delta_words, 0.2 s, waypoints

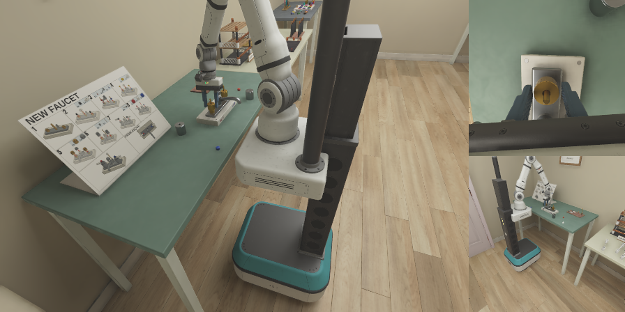R -148 516 991, -4 99 -13, -96 -1 26, 42. Base. Camera 1457, -5 64 76, 100 8 0

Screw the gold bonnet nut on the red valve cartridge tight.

R left 1 near 1 tipaway 6 tipright 2 B500500500
